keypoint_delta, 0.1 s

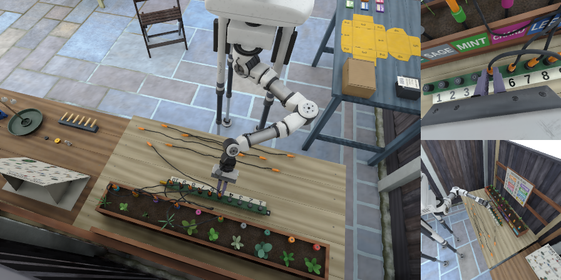R 22 1067 350, -21 76 -62, -95 -1 31, 11. Base. Camera 1151, -2 86 51, 100 2 0

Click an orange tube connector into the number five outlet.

R500505500489501503510501496 B500500500
